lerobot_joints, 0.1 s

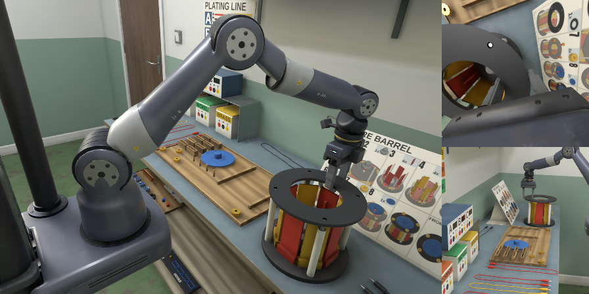R joints 26 53 55 0 73 -116, 583 -255 193, 0 1 -100, 100 1 0, 54. Torso joints 569. Base. Camera -73 -557 605, 56 70 -45, 79 -61 4
{"j1.pos": 26.1, "j2.pos": 52.7, "j3.pos": 55.1, "j4.pos": 0.3, "j5.pos": 72.6, "j6.pos": -116.5, "grip.pos": 49, "t1.pos": 568.6, "forward.pos": 0.0, "left.pos": 0.0, "turn_left.pos": 0.0}

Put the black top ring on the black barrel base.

{"j1.pos": 26.0, "j2.pos": 53.2, "j3.pos": 54.9, "j4.pos": 0.1, "j5.pos": 72.5, "j6.pos": -116.4, "grip.pos": 40, "t1.pos": 568.7, "forward.pos": 0.0, "left.pos": -0.1, "turn_left.pos": 0.0}
